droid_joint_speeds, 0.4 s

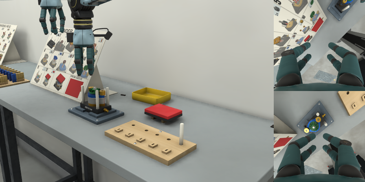R joints 74 28 -103 114 -111 78 39, 342 -48 1044, -2 -1 -100, -65 -76 2, 18, tips 19 -17 131, 19 17 131, -19 17 131, -19 -17 131. L joints 88 61 -96 128 -96 84 -74, 373 191 1158, 1 -1 -100, -79 -61 0, 44, tips 19 30 131, 19 -30 131, -19 -31 131, -19 30 131. Torso joints 929. Base. Camera -198 -835 1258, 67 68 -29, 71 -70 -1

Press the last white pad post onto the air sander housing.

[0.00, 0.96, 0.00, 0.27, -0.02, -0.19, 0.37, 0.85, 0.000, 0.000, 0.000, 0.000, 0.000, 0.000, 0.000, 0.000, 0.000, 0.000, 0.000, 0.000, 0.14, 0.01, 0.16, 0.00, 0.23, 0.18, -0.01, 0.61, 0.000, 0.000, 0.000, 0.000, 0.000, 0.000, 0.000, 0.000, 0.000, 0.000, 0.000, 0.000, 0.002, 0.000, 0.000, 0.000]
